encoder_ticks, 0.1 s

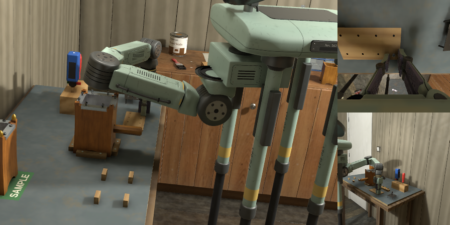R joints 2 103 84 128 76 86 -115, 369 -347 43, 0 0 -100, -25 -97 0, 20. Torso joints 619. Base. Camera 743 1423 816, -24 -89 -39, -97 21 10
2074,3222,3007,3499,2916,3031,736,20,619,0,0,2048

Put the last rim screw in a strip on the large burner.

2074,3222,3007,3499,2916,3031,736,0,619,0,0,2048
